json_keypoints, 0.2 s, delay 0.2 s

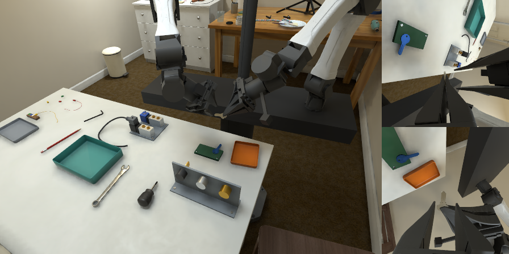R 318 -25 168, -30 72 -63, -84 12 54, 33. L 317 24 160, 15 -81 -57, 40 -48 78, 1. Camera 876 172 587, -69 -35 -64, -40 92 -7
{"right": {"points": [353.4, -111.5, 243.6, 339.8, -28.6, 153.8, 295.3, -22.2, 182.3]}, "left": {"points": [299.9, 121.1, 228.0, 321.6, 18.9, 168.1, 313.1, 29.0, 151.6]}}

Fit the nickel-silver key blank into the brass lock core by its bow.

{"right": {"points": [357.8, -142.2, 268.2, 353.0, -53.9, 182.8, 308.8, -45.0, 211.2]}, "left": {"points": [301.5, 133.4, 206.8, 345.9, 39.1, 146.6, 332.8, 44.1, 132.4]}}
